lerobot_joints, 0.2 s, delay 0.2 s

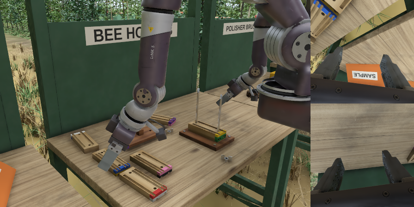R joints 19 58 19 105 -29 -41 -1, 507 -264 85, 63 13 -77, -19 98 1, 76. L joints 45 36 35 104 -18 -25 13, 383 474 135, 45 26 -86, -62 78 -9, 75. Torso joints 818. Base. Camera -160 808 514, 69 -64 -34, -68 -73 0
{"right_j1.pos": 18.8, "right_j2.pos": 58.0, "right_j3.pos": 18.6, "right_j4.pos": 105.2, "right_j5.pos": -29.4, "right_j6.pos": -41.3, "right_j7.pos": -0.7, "right_grip.pos": 81, "left_j1.pos": 45.5, "left_j2.pos": 35.6, "left_j3.pos": 34.5, "left_j4.pos": 103.7, "left_j5.pos": -18.5, "left_j6.pos": -25.2, "left_j7.pos": 13.4, "left_grip.pos": 80, "t1.pos": 818.5, "forward.pos": 0.0, "left.pos": 0.0, "turn_left.pos": 0.0}

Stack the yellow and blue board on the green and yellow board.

{"right_j1.pos": 18.8, "right_j2.pos": 58.0, "right_j3.pos": 18.6, "right_j4.pos": 105.2, "right_j5.pos": -29.4, "right_j6.pos": -41.3, "right_j7.pos": -0.7, "right_grip.pos": 81, "left_j1.pos": 42.5, "left_j2.pos": 41.9, "left_j3.pos": 36.0, "left_j4.pos": 98.7, "left_j5.pos": -27.8, "left_j6.pos": -32.0, "left_j7.pos": 7.9, "left_grip.pos": 80, "t1.pos": 818.5, "forward.pos": 0.0, "left.pos": 0.0, "turn_left.pos": 0.0}
